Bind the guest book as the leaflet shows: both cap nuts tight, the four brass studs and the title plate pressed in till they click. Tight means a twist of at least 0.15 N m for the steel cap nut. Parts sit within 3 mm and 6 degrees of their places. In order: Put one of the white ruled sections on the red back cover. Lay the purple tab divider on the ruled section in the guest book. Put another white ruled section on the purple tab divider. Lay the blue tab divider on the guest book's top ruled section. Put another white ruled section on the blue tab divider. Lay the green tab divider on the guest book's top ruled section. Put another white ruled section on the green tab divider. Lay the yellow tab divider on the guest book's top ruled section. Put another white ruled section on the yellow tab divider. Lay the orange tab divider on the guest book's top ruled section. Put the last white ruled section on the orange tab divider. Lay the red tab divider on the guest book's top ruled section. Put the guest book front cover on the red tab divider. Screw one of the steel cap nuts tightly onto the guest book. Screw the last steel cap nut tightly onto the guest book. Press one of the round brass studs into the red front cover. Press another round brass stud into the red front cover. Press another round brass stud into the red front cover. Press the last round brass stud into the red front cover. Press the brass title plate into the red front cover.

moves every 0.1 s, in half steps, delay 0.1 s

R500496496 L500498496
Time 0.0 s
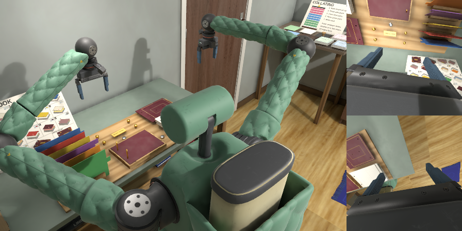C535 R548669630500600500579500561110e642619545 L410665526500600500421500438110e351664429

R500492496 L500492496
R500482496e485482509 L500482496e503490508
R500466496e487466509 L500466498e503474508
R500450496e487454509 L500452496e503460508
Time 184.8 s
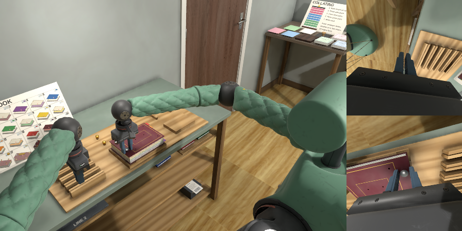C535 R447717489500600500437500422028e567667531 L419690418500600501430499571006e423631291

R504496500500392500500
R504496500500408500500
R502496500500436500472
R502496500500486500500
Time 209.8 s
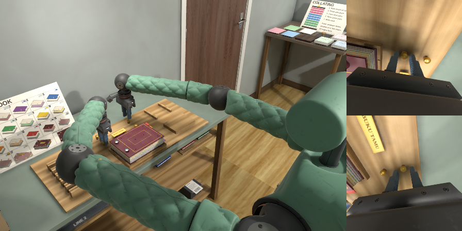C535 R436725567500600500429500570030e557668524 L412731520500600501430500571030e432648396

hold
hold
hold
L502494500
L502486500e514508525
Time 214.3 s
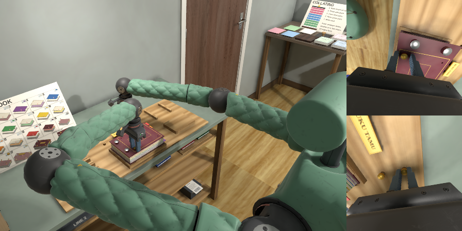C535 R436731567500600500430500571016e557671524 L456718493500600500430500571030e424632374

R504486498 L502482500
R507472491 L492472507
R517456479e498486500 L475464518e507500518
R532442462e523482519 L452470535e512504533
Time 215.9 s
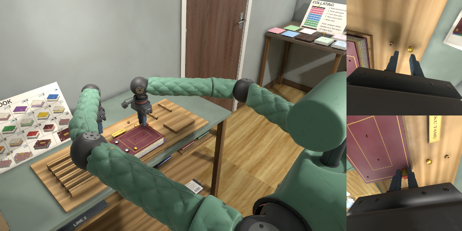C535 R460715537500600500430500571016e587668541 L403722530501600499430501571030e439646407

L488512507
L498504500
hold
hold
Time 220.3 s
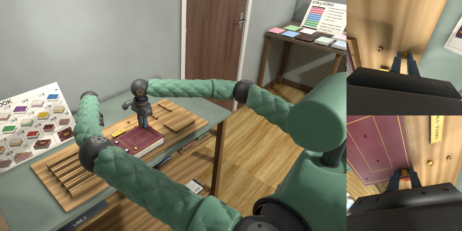C535 R461717537500600500430500571030e588670541 L401731532500600500430500571016e442654413

R498490498 L502492496
R496480500 L504482496
R487470513 L513464489
R478468531 L529448482
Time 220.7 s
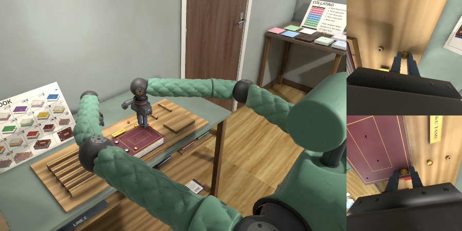C535 R460716537500600500430500571030e587669541 L401730532500600499430500571016e442653412

R463482554 L550438469
R454504571 L570432459e477462461
R454534565 L585438452e477458455
R465556552 L593446450e481462459
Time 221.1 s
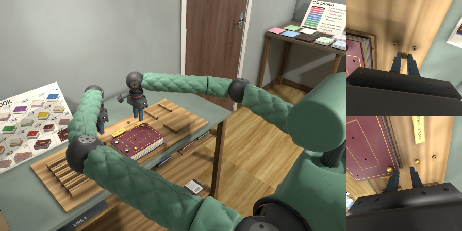C535 R453713547500600499430500571030e580667538 L410719527499600500430500571016e436644402

R480558533 L595466448
R491546519 L595480448
R498524506 L579500455
R500510500 L558510468e496510494
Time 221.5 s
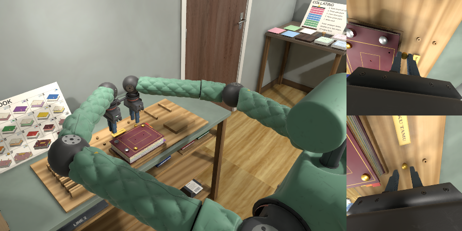C535 R448724556500600499430500571030e574671535 L429712517499600500430500571016e430636390

R500498498 L533516484
L514512493500500500500
hold
hold
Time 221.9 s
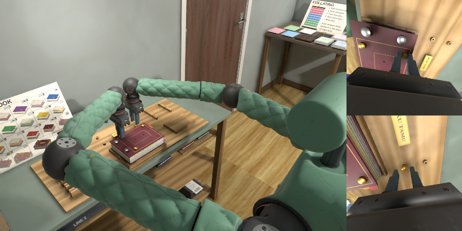C535 R448725556500600500430500571030e574671534 L436715512500600500430500571016e429636387

hold
hold
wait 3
R502496500
hold
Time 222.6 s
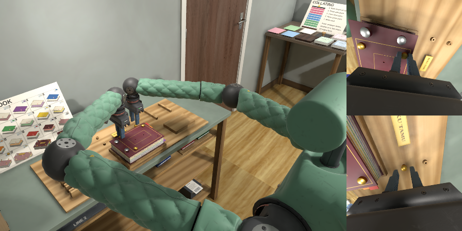C535 R448725556500600500430500571030e574671534 L436715512500600500430500571016e429636387

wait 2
R504516498 L502500500
R504534498e479518487 L500502500
R504532498e479516487 L500504500
R502512500e479510487 L502506498
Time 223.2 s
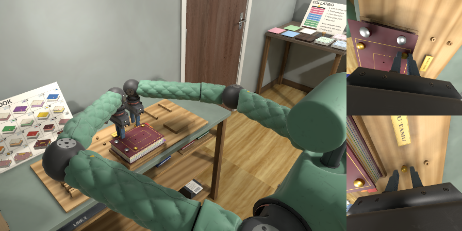C535 R448729556500600500430500571030e574673534 L436716513500600500430500571016e429636387

Re479510487 L504506498
R502498498500502500470 L502506498
R502496498 L502504498
L502504498
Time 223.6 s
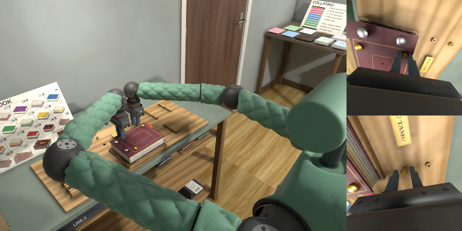C535 R448731556500600500430500571030e574673534 L436717513500600500430500571016e429637388

L502504498
hold
L502502498
L502500498
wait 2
L502500498500500500515
L502500498500500500514
hold
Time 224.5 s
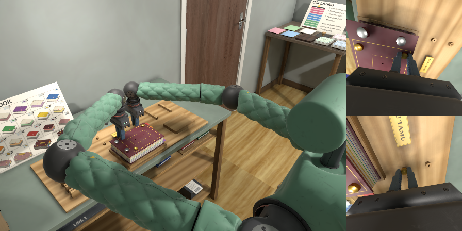C535 R448731556500600500430500572016e574673534 L436717513500600500430500571016e429637388

hold
hold
hold
R502492498
R502486498
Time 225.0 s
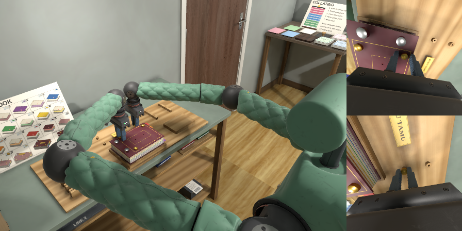C535 R448731556500600500430500572016e574673534 L436718513500600500430500571030e429637388

R504468496
R507446491
R515426483
R526418470
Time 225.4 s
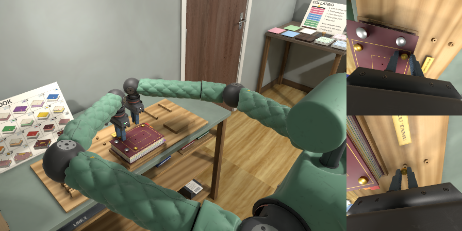C535 R449723555500600500430500572016e575671535 L436718513500600500430500571030e429637387

R541432453 L502492500
R554454434e537492518 L502482502
R567478420 L499472512
R574488411 L492466531
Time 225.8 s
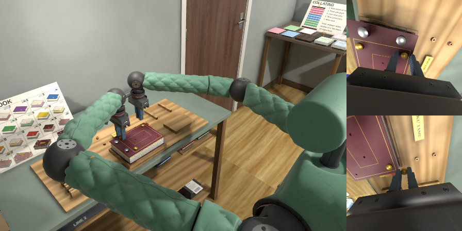C535 R457712544499600501430499572016e583666539 L436716513500600500430500571030e429637388

R578496407 L484474557500500500514e535514570
R578498407 L475490584e550528597
R571504413 L472516594e561542610
R559512426 L474544588
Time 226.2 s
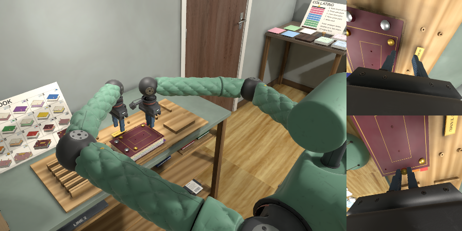C535 R473711526499600501430499572016e597668544 L432712526500600500430500571044e434637398

R541516447 L478558570
R522518469 L483564549
R509512485 L488550527
L495530510
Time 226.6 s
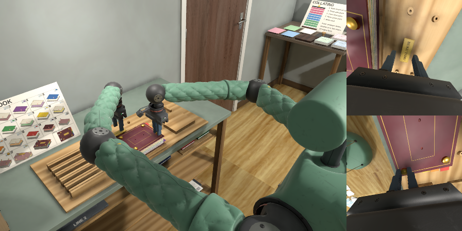C535 R480715517500600500430500572016e603671546 L428724540500600499430501571044e444647414

L500510500
hold
R500498498
hold
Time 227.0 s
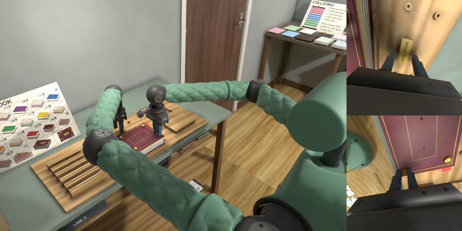C535 R481715517500600500430500572016e603672546 L428727541500600500430500571044e445650416

L500498498
hold
hold
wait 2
R500496494
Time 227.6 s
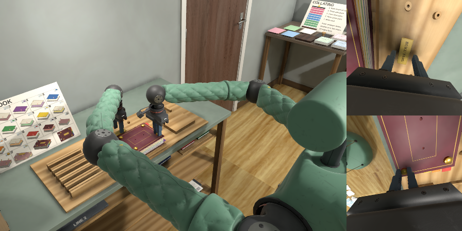C535 R480715517500600500430500572016e603672546 L428727541500600500430500571044e445650416

hold
hold
hold
R500500498 L500510496
R500502498502500500500e490508497 L500520496e518528523
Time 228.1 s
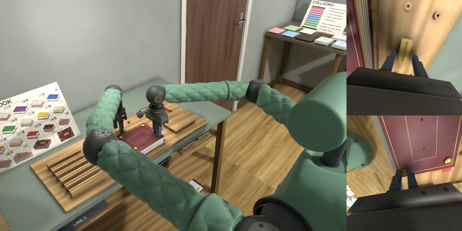C535 R480715517500600500430500572016e603672546 L427727541500600500430500571044e445650416

R500506498e490504497 L500520496e520526523
R500506498 L500508498502500500500
R500506498
R500506496 L500498494500500500460
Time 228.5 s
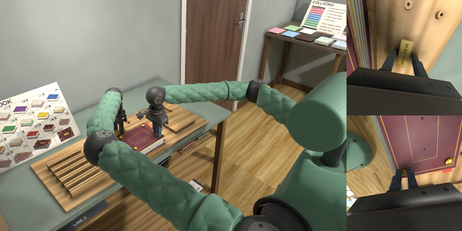C535 R480717517500600501430500572016e603672546 L427731541500600500430500571044e445651416

R500504496 L500496496500500500460
R500504496 L500498496500500500460
R500504496 L502498498500500500460
hold
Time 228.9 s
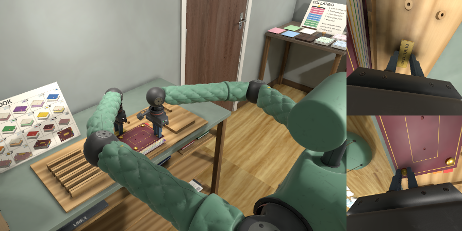C535 R480717517500600501430499572016e603672546 L427731541500600500430500571030e445651416

R500502496
R500500496 L500498496
hold
R500500496
hold
hold
R500496498
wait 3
R500498498500500500515
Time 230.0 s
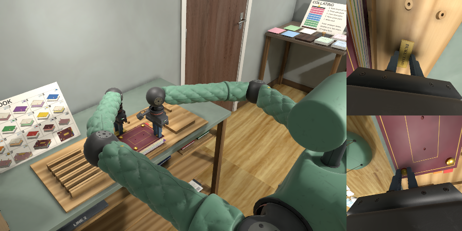C535 R480717517500600500430500572016e603672546 L427731541500600500430500571029e445651416

R500498498500500500514
hold
hold
R500492496 L500494496
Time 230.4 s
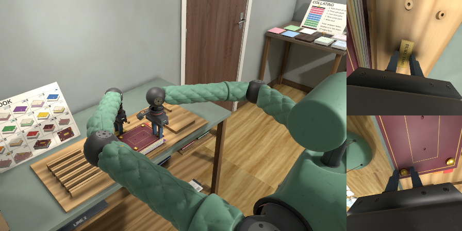C535 R480717517500600500430500572030e603672545 L427731541500600500430500571029e445651416

R500484496 L500488496
R506474502 L504472494
R521462515 L509450489
R542458533 L521428481
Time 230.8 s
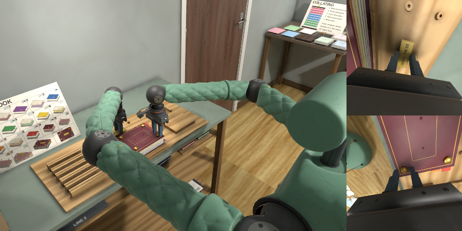C535 R481714518500600500430500572030e603671546 L428729540500600500430500571029e445650416

R563460552 L536418470e491466485
R578468567 L551422455e482462469
R583474575 L566444442e477466461
R583478575 L576468433500498498500e475478458
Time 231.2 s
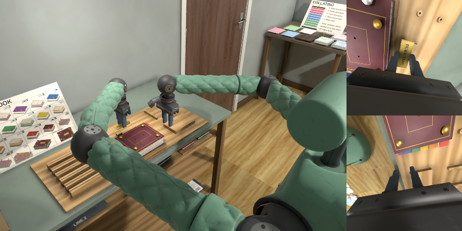C535 R495707530500600500430499572030e616668549 L436713534499600501430499571029e440640408

R585478579 L585486424e475486458
R585476577 L583496426e480494465
R587474579 L574506435e484502473
R583476573 L555512452e491512489
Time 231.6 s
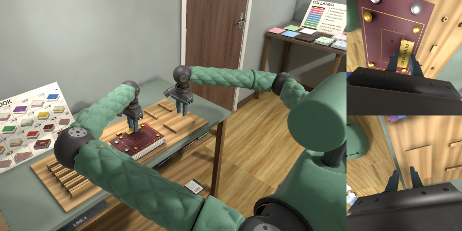C535 R512703546500600500430500572030e635665551 L452711519499600501429499571029e434633396

R572478563 L530518472e498518502
R558484552 L513520487
R536488534 L504510494500498500500
R519492515
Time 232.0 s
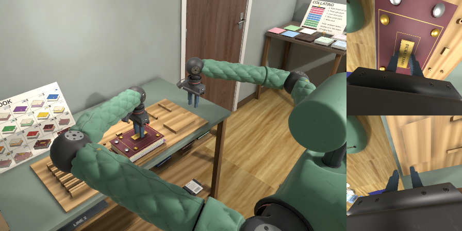C535 R526700559500600500430500572030e650663550 L458715515500600500429500571029e432634393

R506494502 L500496496
hold
hold
hold
L500500500
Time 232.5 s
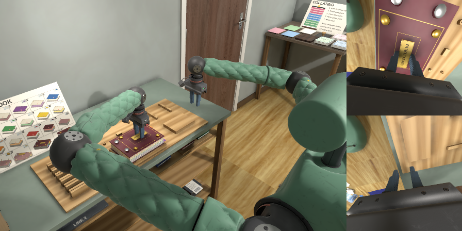C535 R527699560500600500430500572030e652663550 L458715515500600501429500570029e431634392

L500502500498502500500
L500504498
L500506498
L500506496
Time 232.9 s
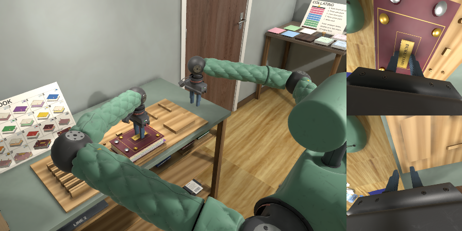C535 R527699560500600500430500572030e652663550 L458716515500600499429500571029e432635393

L500506496
L500506498
L500506498
L500506498
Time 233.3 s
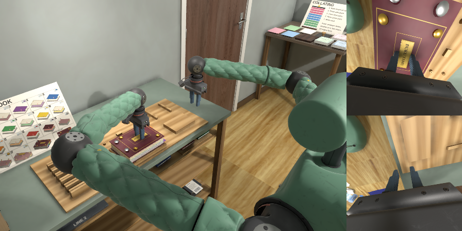C535 R527699560500600500430500572030e652663550 L458718515500600500429500571029e432636393

hold
L500502498
L500500498
hold
hold
L500496496
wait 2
